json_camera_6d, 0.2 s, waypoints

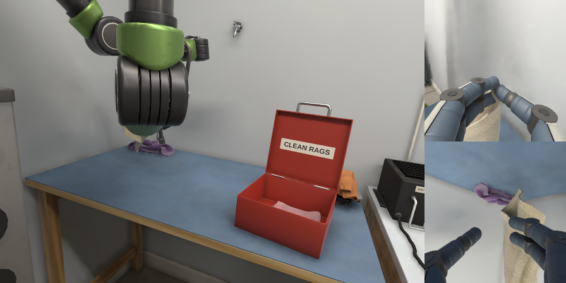R -202 -48 942, -25 23 94, -93 20 -30, 36, tips 0 -27 145, 12 26 146, -12 26 146. L -279 -308 990, -94 29 -16, -27 -42 86, 0, tips 0 7 145, 12 -4 147, -12 -3 147. Base. Camera 397, 7 -97 -25
{"right": {"position": [-0.202, -0.048, 0.942], "rotation": [0.261, 0.951, -0.167, -0.933, 0.204, -0.296], "gripper": 0.036, "thumb": [0.000, -0.027, 0.145], "index": [0.012, 0.026, 0.146], "middle": [-0.012, 0.026, 0.146]}, "left": {"position": [-0.279, -0.308, 0.990], "rotation": [-0.185, -0.857, -0.480, -0.273, -0.425, 0.863], "gripper": 0.000, "thumb": [0.000, 0.007, 0.145], "index": [0.012, -0.004, 0.147], "middle": [-0.012, -0.003, 0.147]}, "base": [0.000, 0.000, 0.000]}

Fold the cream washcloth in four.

{"right": {"position": [-0.230, -0.058, 0.932], "rotation": [0.246, 0.948, -0.204, -0.956, 0.202, -0.214], "gripper": 0.036, "thumb": [0.000, -0.026, 0.145], "index": [0.012, 0.026, 0.146], "middle": [-0.012, 0.025, 0.146]}, "left": {"position": [-0.279, -0.308, 0.990], "rotation": [-0.185, -0.858, -0.480, -0.273, -0.424, 0.863], "gripper": 0.001, "thumb": [0.000, -0.018, 0.130], "index": [0.012, 0.016, 0.136], "middle": [-0.012, 0.018, 0.135]}, "base": [0.000, 0.000, 0.000]}
